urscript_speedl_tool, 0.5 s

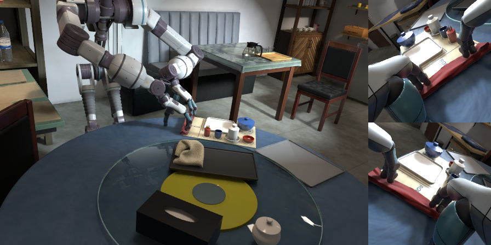R 29 763 1561, 2 99 10, 100 -1 -9, 96, tips 21 0 153, 29 117 154, 5 116 155. L 57 763 1719, -2 100 -8, -95 1 30, 95, tips 21 0 153, 30 -116 155, 6 -115 154. Base. Camera 794, 4 43 90, 100 -9 0

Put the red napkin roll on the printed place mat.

speedl(in_tool([-0.003, 0.016, 0.006, 0.00, 0.00, 0.00]), a=5) # right
rq_move(50) # right
set_thumb([0.000, 0.000, 0.000]) # right
set_index([0.002, -0.002, 0.003]) # right
set_middle([0.000, 0.000, 0.000]) # right
speedl(in_tool([-0.003, -0.017, 0.008, 0.00, 0.00, 0.00]), a=5) # left
rq_move(50) # left
set_thumb([0.000, 0.000, 0.000]) # left
set_index([0.000, 0.000, 0.000]) # left
set_middle([-0.001, -0.002, -0.002]) # left
set_base([0.000, 0.000, 0.000])
